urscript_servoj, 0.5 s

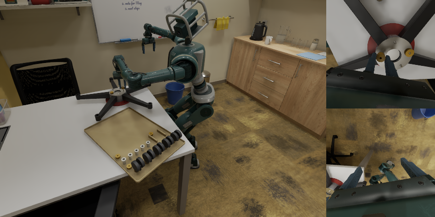R joints 112 80 -88 110 -79 110 -104, 368 -401 232, 1 0 -100, -70 -72 -1, 110. L joints 84 27 -80 89 85 -98 163, 497 104 110, 0 0 -100, 98 21 0, 25. Torso joints 248. Base. Camera 84 1297 733, 8 -83 -56, -100 -9 -1
servoj([1.9526, 1.3970, -1.5415, 1.9116, -1.3705, 1.9211, -1.8201]) # right
rq_move(0) # right
servoj([1.4748, 0.4756, -1.3910, 1.5475, 1.4787, -1.7055, 2.8402]) # left
rq_move(197) # left
set_torso([0.248])
set_base([0.000, 0.000, 0.0000])

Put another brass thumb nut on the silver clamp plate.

servoj([1.4528, 0.4775, -1.4005, 1.5538, 1.4608, -1.6860, 2.8429]) # left
rq_move(208) # left
set_base([0.000, 0.000, -0.0002])
